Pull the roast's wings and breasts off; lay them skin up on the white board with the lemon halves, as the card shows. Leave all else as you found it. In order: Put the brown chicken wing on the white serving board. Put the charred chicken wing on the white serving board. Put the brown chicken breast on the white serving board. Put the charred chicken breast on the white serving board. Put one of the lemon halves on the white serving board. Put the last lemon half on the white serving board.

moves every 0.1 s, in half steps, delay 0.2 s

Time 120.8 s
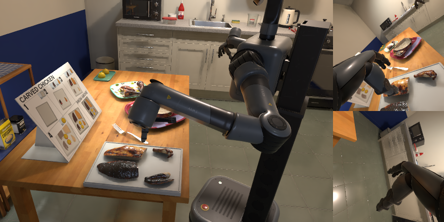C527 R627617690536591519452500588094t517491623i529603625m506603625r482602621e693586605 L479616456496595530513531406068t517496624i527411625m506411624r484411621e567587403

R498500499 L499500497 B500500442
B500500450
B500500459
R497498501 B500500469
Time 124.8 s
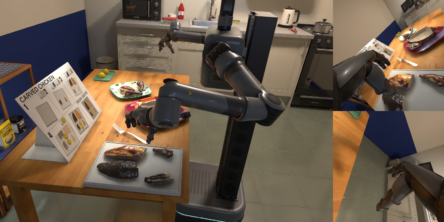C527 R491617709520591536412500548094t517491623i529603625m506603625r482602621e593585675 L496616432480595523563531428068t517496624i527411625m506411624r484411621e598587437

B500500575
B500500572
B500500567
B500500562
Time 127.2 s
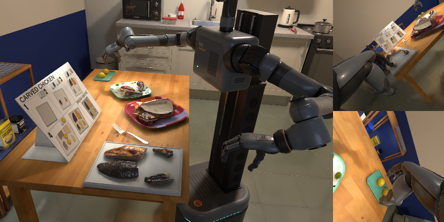C527 R412626657491591540403501476063t517509624i527588625m506589625r484587621e528584664 L562616406471595511589531466068t517496624i527411625m506411624r484411621e650587458

R434532538499468502500t500503500i500499500m500499500
R443524534499474502500t500509500i500496500m500498500
R461518524499482502500t500501500i500500499m500499500
R477512516501488503500t500496500i500500499
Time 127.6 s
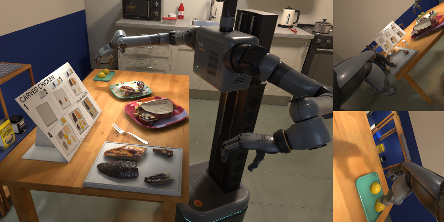C527 R399632664483592536410501457057t517512624i527585625m506586625r484586621e517582661 L562616406471595511589531466068t517496624i527411625m506411624r484411621e650587458

Ri500501500
R498500503500498500500
R500500500
hold
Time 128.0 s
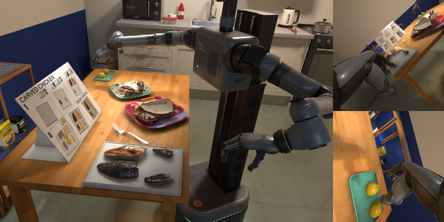C527 R396633666480591536412500452060t517509624i527585625m506585625r484586621e514583660 L562616406471595511589531466068t517496624i527411625m506411624r484411621e650587458

hold
hold
R499510502
R498522503
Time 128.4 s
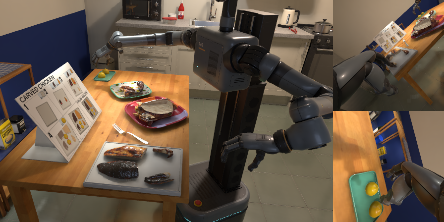C527 R396633666480591536412500452060t517509624i527585625m506585625r484586621e514583660 L562616406471595511589531466068t517496624i527411625m506411624r484411621e650587458

R495538504
R494550506
R496552507
R497544505
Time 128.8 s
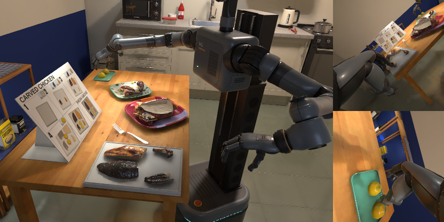C527 R395641667481591536412500452060t517508624i527585625m506585625r484586621e513586658 L562616406471595511589531466068t517496624i527411625m506411624r484411621e650587458

R499536502
R500530500
R499522502
R499514502
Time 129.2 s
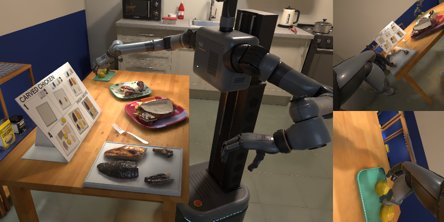C527 R395649668481591536412500452060t517508624i527585625m506585625r484586621e512591656 L562616406471595511589531466068t517496624i527411625m506411624r484411621e650587458

hold
R502502501
hold
R500500500
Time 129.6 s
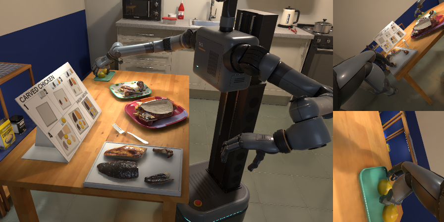C527 R395651668480591536412500452060t517508624i527585625m506585625r484586621e511591656 L562616406471595511589531466068t517496624i527411625m506411624r484411621e650587458

Rt500502500i500497500m500497500r500497500
Rt500507500i499492500m500492500r501491500
Rt500511500i499488500m500488500r501488500
Rt500511500i499488500m500488500r501488500
Rt500510500i499488500m500487500r501488500
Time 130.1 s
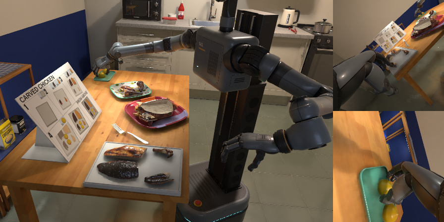C527 R394651668480591536412500452046t517514624i526578625m506578625r485578621e511591656 L562616406471595511589531466068t517496624i527411625m506411624r484411621e650587458

Rt500506500i500498500m500494500r500495500
Rt500500499i500498499m500499499r500495500
Rt501506499i500496499m500499499r500497500
Rt501507498
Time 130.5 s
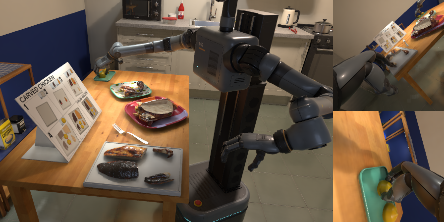C527 R394651668480591536412500452036t517518624i526572625m506570625r486568621e511591656 L562616406471595511589531466068t517496624i527411625m506411624r484411621e650587458

Rt501508498i500495499m500498499r500497500
Rt501508499i500494499m500497499
hold
hold
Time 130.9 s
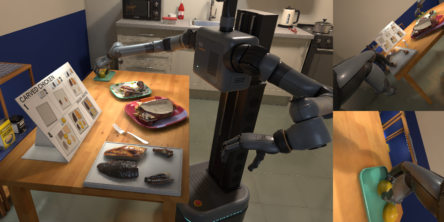C527 R394651668480591536412500452034t517519623i526571625m506570625r486564621e511591656 L562616406471595511589531466068t517496624i527411625m506411624r484411621e650587458

hold
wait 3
R500498500
R500496500
R500486500
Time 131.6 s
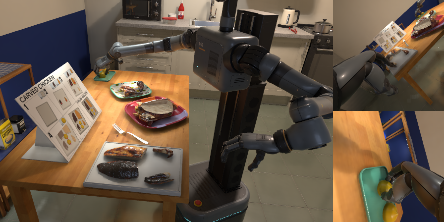C527 R394651668480591536412500452034t517519624i526571625m506570625r486563621e511591656 L562616406471595511589531466068t517496624i527411625m506411624r484411621e650587458

R500476500
R500460500t500506499i500496500m500497500r500498500
R500450500t500504500i500497500m500497500r500502500
R500454500t500505499i500496499m500497499
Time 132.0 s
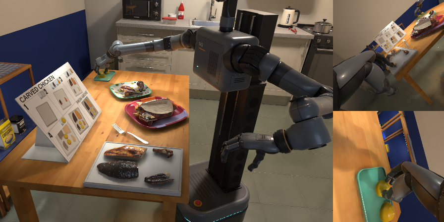C527 R395646668480591536412500452023t518526623i525565624m506567624r486563621e512589657 L562616406471595511589531466068t517496624i527411625m506411624r484411621e650587458

R500472500t499501501i500501500m500499500
R500488500t500501500i500499500
Rt499497501i500503501m500501501
Rt500501500i500501500
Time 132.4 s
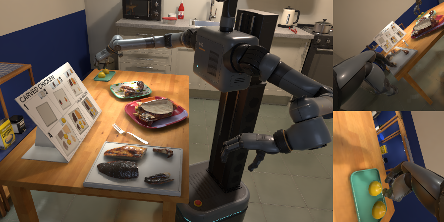C527 R395639668480591536412500452018t517529623i525564624m506565624r486565621e513586658 L562616406471595511589531466068t517496624i527411625m506411624r484411621e650587458

Rt500498500i500503500m500502500r500502500
R500500500t500493500i501508500m500507500r499508500
R500502500498500499500t500487500i501513500m500513500r499512500
R499506502t500483500i502516500m500516500r499513500
R498510503497498498500t500486500i501513500m500513500r499513500
